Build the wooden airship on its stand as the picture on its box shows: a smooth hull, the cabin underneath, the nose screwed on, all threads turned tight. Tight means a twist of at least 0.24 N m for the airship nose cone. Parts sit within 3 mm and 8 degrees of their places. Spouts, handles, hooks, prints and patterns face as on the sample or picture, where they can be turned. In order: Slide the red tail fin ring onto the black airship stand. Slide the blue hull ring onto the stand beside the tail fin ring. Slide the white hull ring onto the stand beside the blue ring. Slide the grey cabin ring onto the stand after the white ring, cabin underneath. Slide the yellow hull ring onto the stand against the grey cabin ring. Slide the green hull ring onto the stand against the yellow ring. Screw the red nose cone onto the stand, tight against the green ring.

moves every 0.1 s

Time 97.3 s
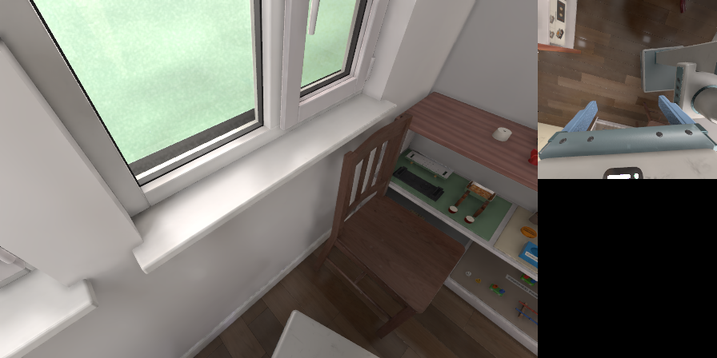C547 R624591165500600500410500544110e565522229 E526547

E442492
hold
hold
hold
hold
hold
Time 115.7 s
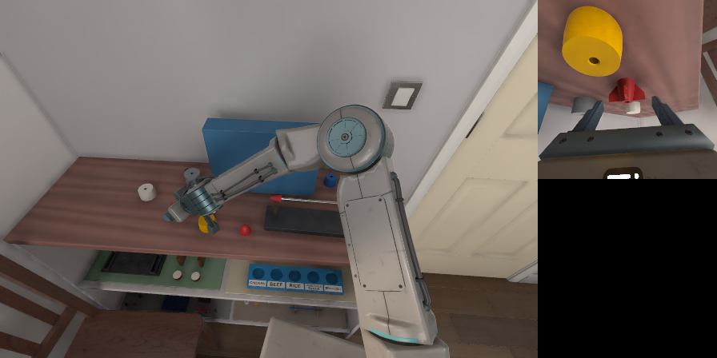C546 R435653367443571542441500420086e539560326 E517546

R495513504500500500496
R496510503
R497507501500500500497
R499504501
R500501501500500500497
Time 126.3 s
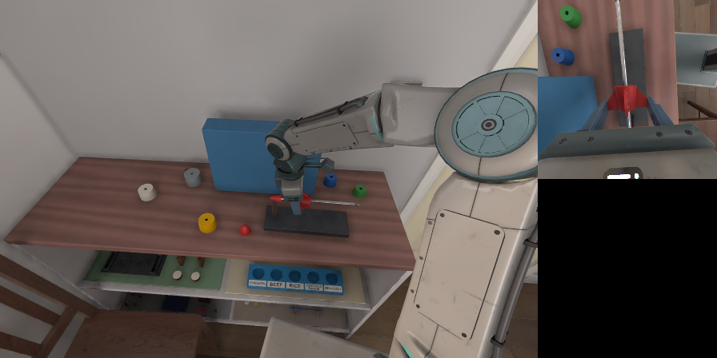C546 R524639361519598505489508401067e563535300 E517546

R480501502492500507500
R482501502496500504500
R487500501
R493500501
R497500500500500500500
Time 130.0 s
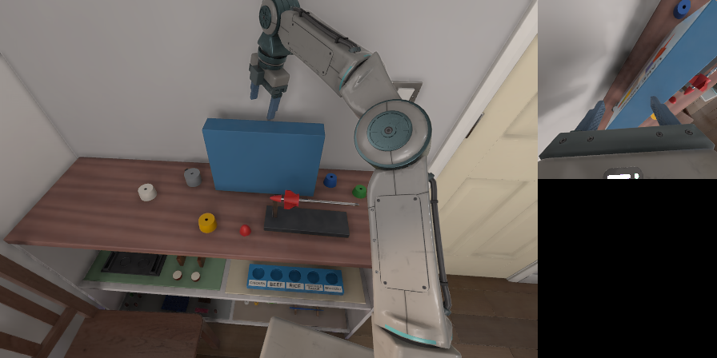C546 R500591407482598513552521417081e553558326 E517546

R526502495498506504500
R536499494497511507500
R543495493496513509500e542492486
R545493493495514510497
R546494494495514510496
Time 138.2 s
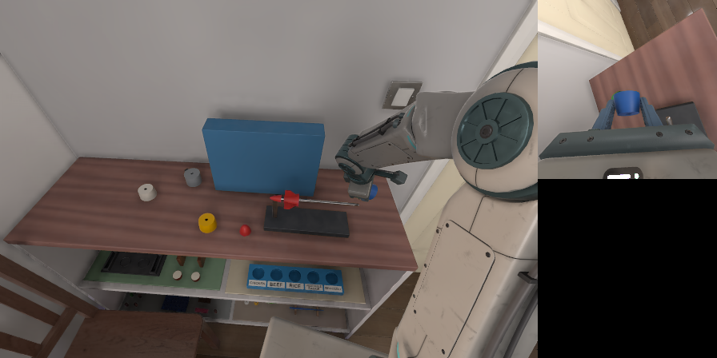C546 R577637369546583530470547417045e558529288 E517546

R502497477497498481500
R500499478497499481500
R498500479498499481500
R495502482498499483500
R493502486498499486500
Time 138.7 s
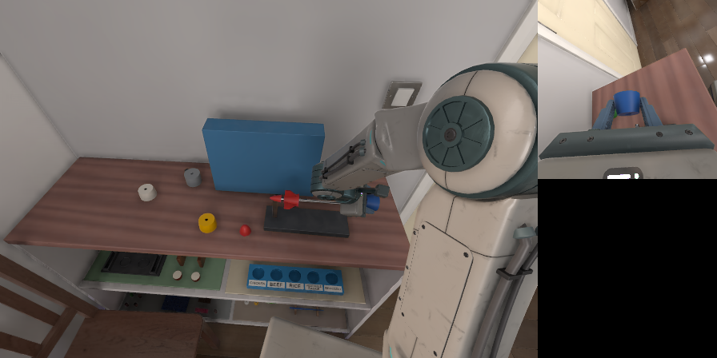C546 R576637359570565529488551415045e552529290 E517546

R492502491499500491500
R492501495499500495500
R495500498
R498500500500500500500
hold
hold
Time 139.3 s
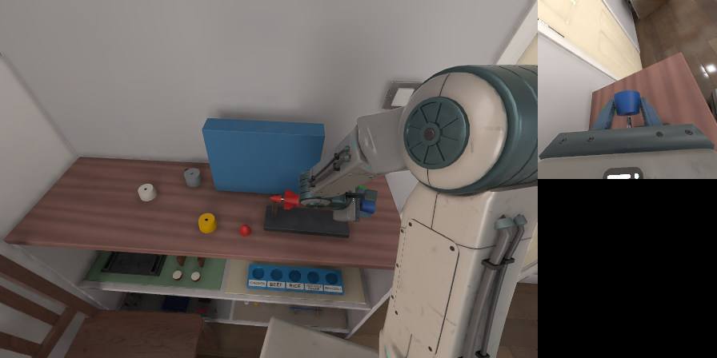C546 R574637357574561529492551414045e549531292 E517546

R499500500500500500509
R498500499
R497500500
R496500500
R496500500
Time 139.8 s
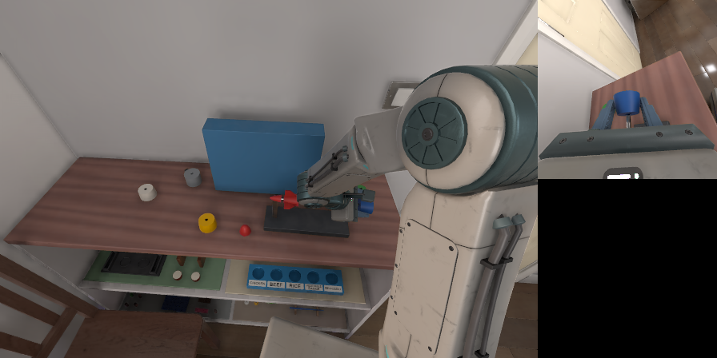C546 R572638357574561529492551414045e549531293 E517546

R496499500
R496499501
R495499501
R495500500
R496501500
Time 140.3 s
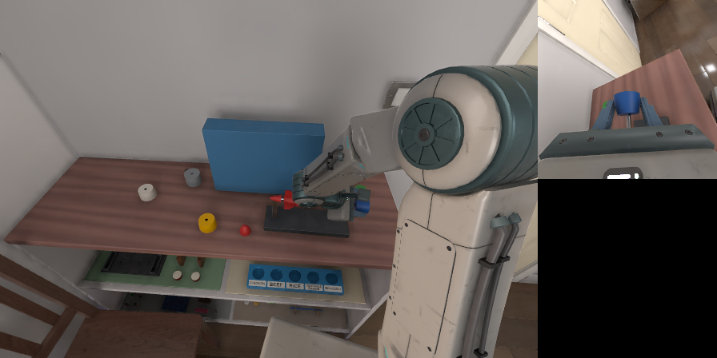C546 R570637357574561529492551414045e548531293 E517546

R496501500
R496501501
R496500501
R496500501
R496499500
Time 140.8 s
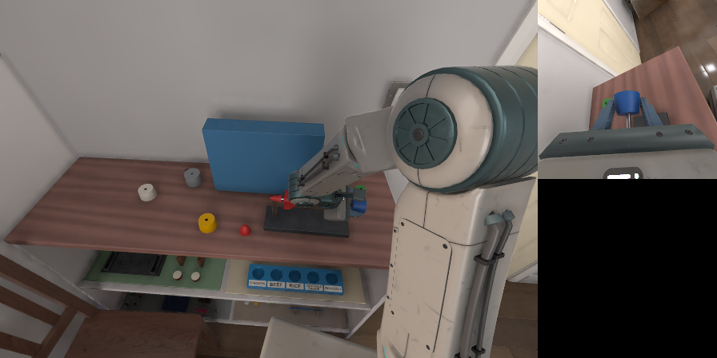C546 R568638357574561529492551414045e547531294 E517546

R496499500
R497499500
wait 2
R500500500
hold
R497500500
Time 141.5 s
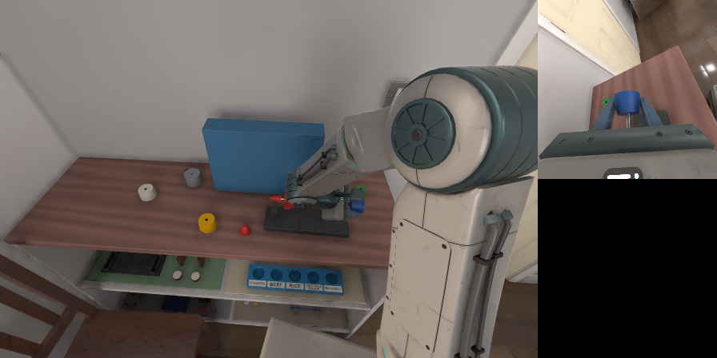C546 R567637357574561529492551414045e547531294 E517546

R494500500
R488500501500500501500
R483500502500499502500
R478499502500497506500
R474499502501494510500
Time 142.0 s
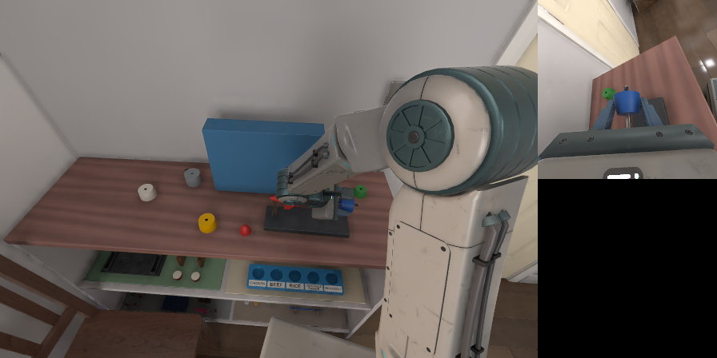C546 R558637358569565531491550414045e545531293 E517546

R474499502502492514500
R475499502502491515500
R476499502502491516500
R475499502502491516500
R476499502501491516500
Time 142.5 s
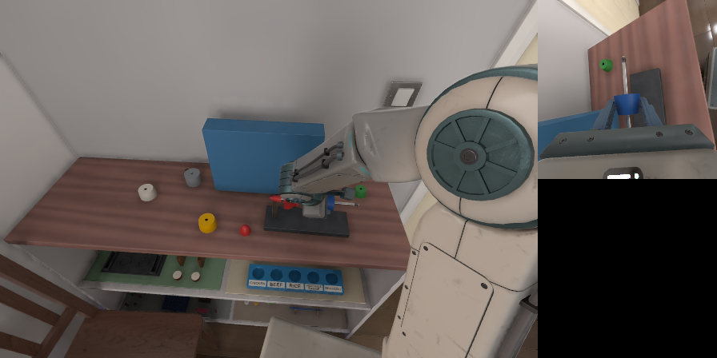C546 R545637359543580543491551414044e547526283 E517546

R476499502501491516500
R477499502502491514500
R478499502502492512500
R480500502501495508500
R483500502500498505500
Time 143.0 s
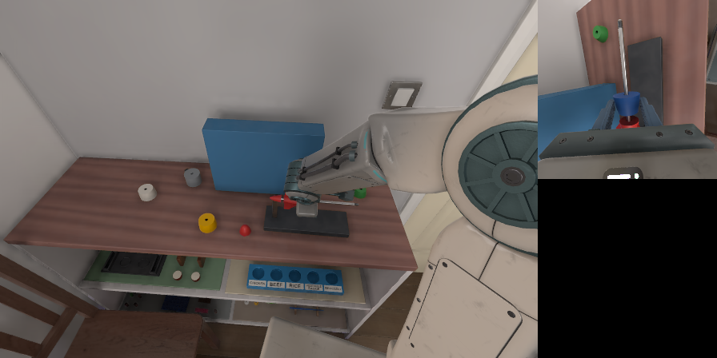C546 R533637360520585548491551414044e549524276 E517546

R487500501500499502500
R493500501
R497500500
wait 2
R501500500
hold
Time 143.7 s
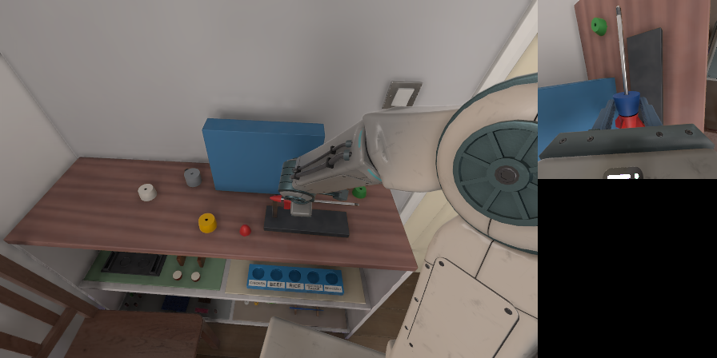C546 R530637360519585549491551414044e548525277 E517546

hold
R500500500500500500518
hold
hold
hold
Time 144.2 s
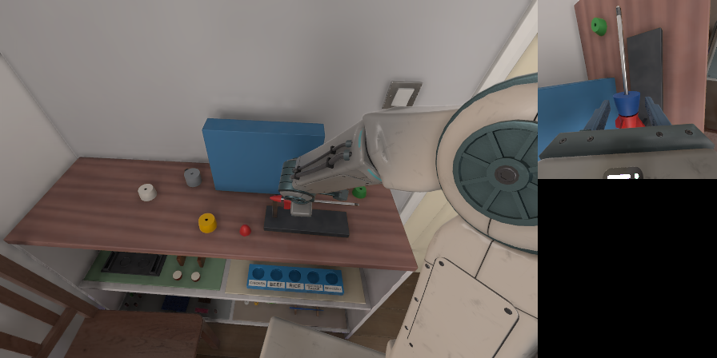C546 R530637360519585549491551414062e548525277 E517546

R500497499
R500491496
R494483491501500501500
R485476486502500504500
R471479489502501507512
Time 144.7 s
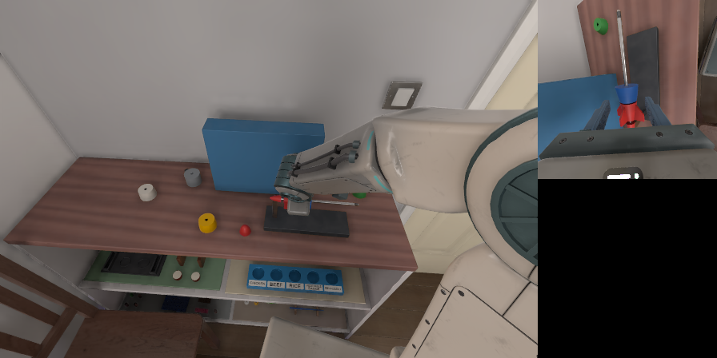C546 R526629356516585550489552415065e548523269 E517546

R457490499501502511500
R447501509500503514500
R445505513499504515500
R446505513499504515500
R447505514499504515500
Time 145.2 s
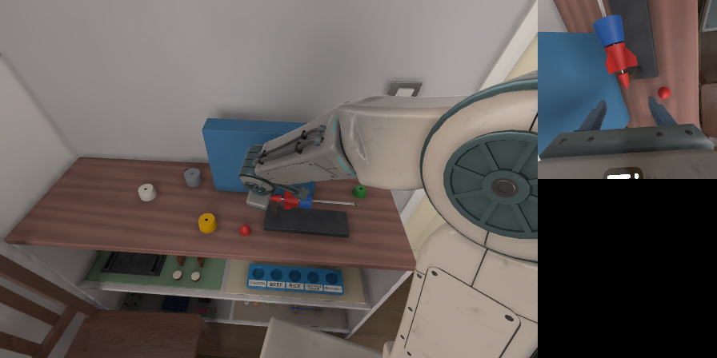C546 R499630361497587549471546416074e545525277 E517546

R447506515499504515500
R447506515499505515500
R447506515498505514500
R447505515498505514500
R448505515499505514500e484516526
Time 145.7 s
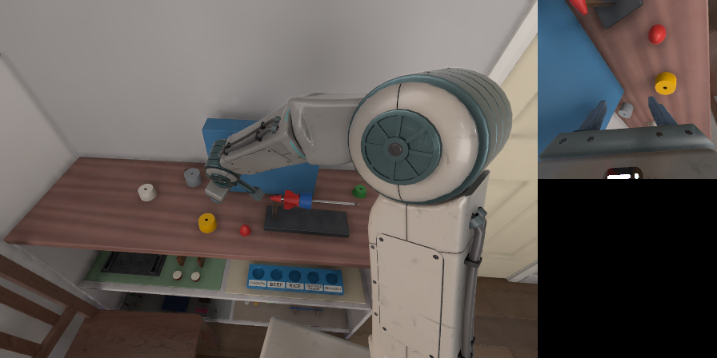C546 R470633369479586547453534419074e538531292 E517546

R448505515499505514500
R448505515499505514500
R448505514499505513500
R447506513499506513500
R448506513499506512500
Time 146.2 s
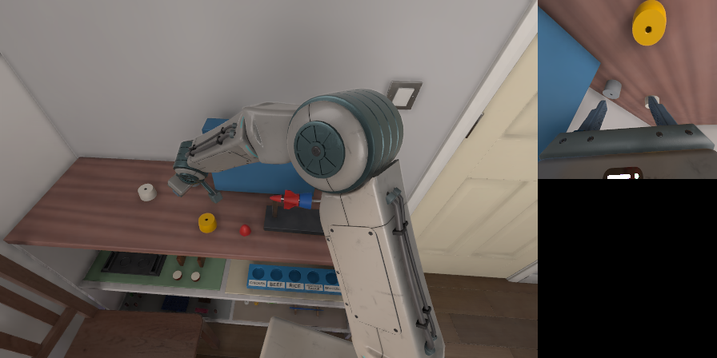C546 R442636376464580548438518424074e525541304 E517546

R448507513499506512500
R448507512500506511500
R449508511500506510500
R450510510500507510500
R456512508500507509500
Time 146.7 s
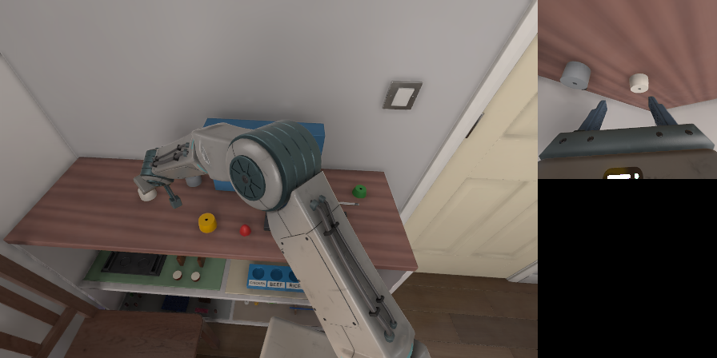C546 R415641382456573552427504432074e507554308 E517546

R464513506500507507500
R475513504501505504500
R487511503501503502500
R495507502
hold
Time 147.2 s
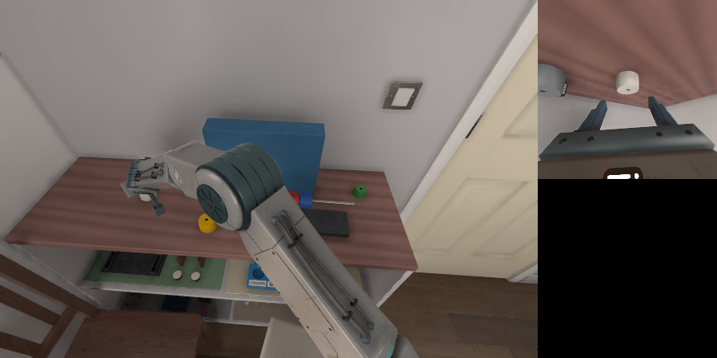C546 R406646384455571555423500436074e495563307 E517546

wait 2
R500500500
hold
R500501500
R499503501
R497507503
R495512504500500501500
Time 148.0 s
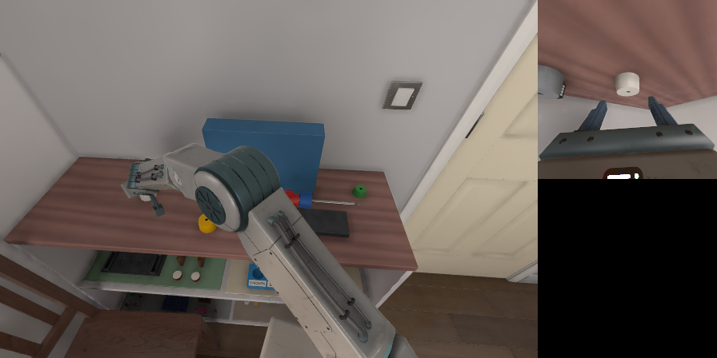C546 R404648385455571555423500436074e494565307 E517546

R494516505
R494518506e496517510
R494518507e497518511
R495516507e495516507
R495513505500500500497e494514504
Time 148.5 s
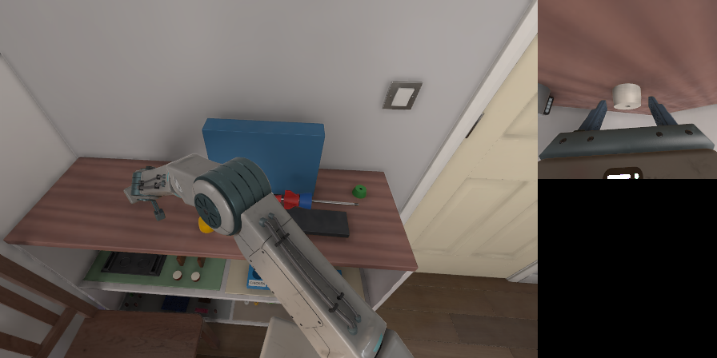C546 R401658388455570555423500436074e491573311 E517546

R497511504e496511503
R498508503500500500497e497508502
R499505502e498505501
R499502501500500500497e499503501
Re500501500
